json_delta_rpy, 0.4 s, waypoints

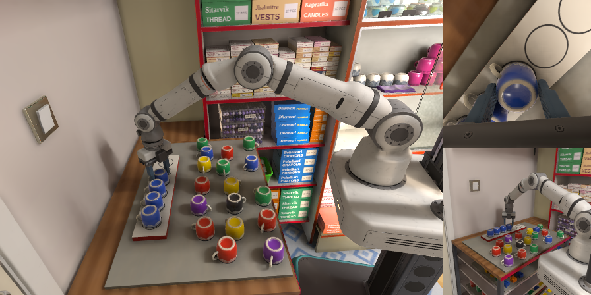R 764 22 869, 0 0 -100, -50 -87 0, 53. Base. Camera 366 706 1441, 20 -83 -53, -98 -21 -4

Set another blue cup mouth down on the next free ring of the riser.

{"arm": {"position": {"x": 0.8, "y": 0.1, "z": -0.7}, "rotation": {"roll": 0.0, "pitch": -0.1, "yaw": 0.0}, "grip": 0.59}, "base": {"forward": 0.2, "left": 0.0, "turn_left": 0.0}}
